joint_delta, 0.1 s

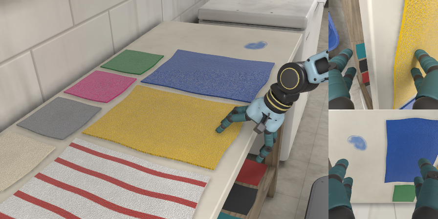R joints 116 4 -101 62 -63 94 147, 507 16 279, 0 0 -100, 0 100 0, 112, tips 19 -66 131, 19 66 131, -19 66 131, -19 -66 131. L joints 61 105 -100 117 -120 25 29, 382 470 -13, 50 -1 -86, 86 -2 50, 102, tips 19 60 131, 19 -59 131, -19 -59 131, -19 60 131. Torso joints 702. Camera 192 1217 536, 41 -75 -51, -89 -44 -6

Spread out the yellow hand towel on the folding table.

L499498502499506504496499t500498500i500500500m500500500r500497501
